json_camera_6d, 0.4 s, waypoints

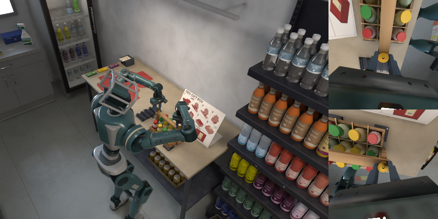R 114 132 1838, -3 76 65, 90 31 -32, 27. L -53 -1 1984, -3 76 65, -85 33 -42, 27. Base. Camera 2331, 3 -76 -65
{"right": {"position": [0.114, 0.132, 1.838], "rotation": [0.439, -0.574, 0.691, 0.898, 0.306, -0.317], "gripper": 0.027}, "left": {"position": [-0.053, -0.001, 1.984], "rotation": [0.530, 0.563, -0.634, -0.847, 0.330, -0.416], "gripper": 0.027}, "base": [0.000, 0.000, 0.000]}

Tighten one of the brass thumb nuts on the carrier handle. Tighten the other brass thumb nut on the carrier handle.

{"right": {"position": [0.113, 0.131, 1.838], "rotation": [0.971, -0.132, 0.198, 0.236, 0.632, -0.738], "gripper": 0.000}, "left": {"position": [-0.053, 0.000, 1.983], "rotation": [-0.277, 0.624, -0.731, -0.961, -0.200, 0.193], "gripper": 0.000}, "base": [0.000, 0.000, -0.001]}
